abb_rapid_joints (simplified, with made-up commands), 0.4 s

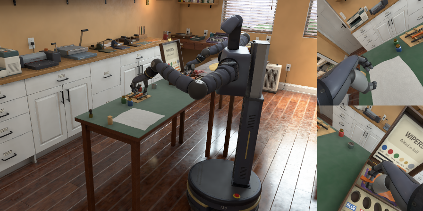R joints 56 120 -76 132 61 -31 54, 356 -466 896, 11 10 -99, 95 -29 7, 7, tips 14 36 125, 23 59 125, 6 58 125, -10 43 56, -22 42 51. L joints 77 67 -68 110 69 -63 37, 569 279 964, 7 -10 -99, -98 17 -9, 39, tips 14 -20 124, 24 -74 125, 6 -74 125, -10 -40 66, -21 -39 60. Torso joints 613. Base. Camera 140 1823 1510, 18 -91 -37, -98 -21 3
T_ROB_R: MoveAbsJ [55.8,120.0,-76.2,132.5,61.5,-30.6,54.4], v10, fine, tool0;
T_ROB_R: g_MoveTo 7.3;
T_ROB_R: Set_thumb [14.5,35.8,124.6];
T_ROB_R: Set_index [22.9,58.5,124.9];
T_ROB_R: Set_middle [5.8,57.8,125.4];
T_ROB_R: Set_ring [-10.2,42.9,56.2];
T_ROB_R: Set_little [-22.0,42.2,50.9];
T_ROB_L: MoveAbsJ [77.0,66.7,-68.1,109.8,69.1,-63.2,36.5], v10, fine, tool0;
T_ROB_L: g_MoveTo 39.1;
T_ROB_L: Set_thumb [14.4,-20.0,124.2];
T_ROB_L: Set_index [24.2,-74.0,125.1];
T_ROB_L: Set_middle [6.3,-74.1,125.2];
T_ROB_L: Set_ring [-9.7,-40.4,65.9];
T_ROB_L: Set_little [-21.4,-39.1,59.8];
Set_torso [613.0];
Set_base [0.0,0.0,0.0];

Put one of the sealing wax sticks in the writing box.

T_ROB_R: MoveAbsJ [46.9,130.9,-81.4,127.2,87.2,-11.8,25.0], v200, fine, tool0;
T_ROB_R: g_MoveTo 0.0;
T_ROB_R: Set_thumb [15.9,48.8,120.6];
T_ROB_R: Set_index [21.9,51.7,122.4];
T_ROB_R: Set_middle [5.5,51.2,122.6];
T_ROB_R: Set_ring [-10.6,42.4,56.0];
T_ROB_R: Set_little [-21.6,42.2,50.8];
T_ROB_L: MoveAbsJ [77.0,66.6,-68.1,109.8,69.0,-63.1,36.6], v10, fine, tool0;
T_ROB_L: g_MoveTo 39.3;
T_ROB_L: Set_thumb [14.6,-20.6,124.3];
T_ROB_L: Set_index [24.1,-74.1,125.1];
T_ROB_L: Set_middle [6.3,-74.2,125.1];
T_ROB_L: Set_ring [-9.8,-40.3,66.0];
T_ROB_L: Set_little [-21.2,-39.3,60.0];
